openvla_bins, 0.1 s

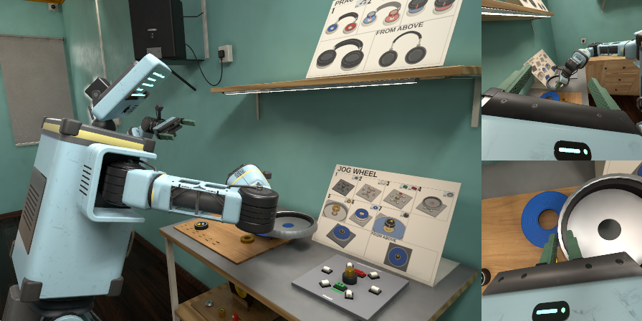R 95 197 1203, 45 67 59, 73 10 -67, 19. L -229 -120 1310, 76 15 -64, -61 51 -60, 110. Base. Camera 538, -5 -98 -19

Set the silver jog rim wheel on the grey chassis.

139 130 114 128 135 129 0 128 128 128 128 128 128 255 128 128 128
